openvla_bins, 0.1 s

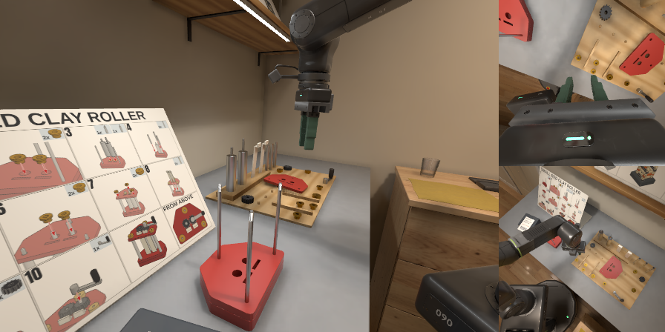R 135 -55 539, -5 96 28, -5 -28 96, 34. Base. Camera 291, 4 -96 -28

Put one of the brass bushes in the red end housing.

126 148 132 129 110 123 79 128 128 128
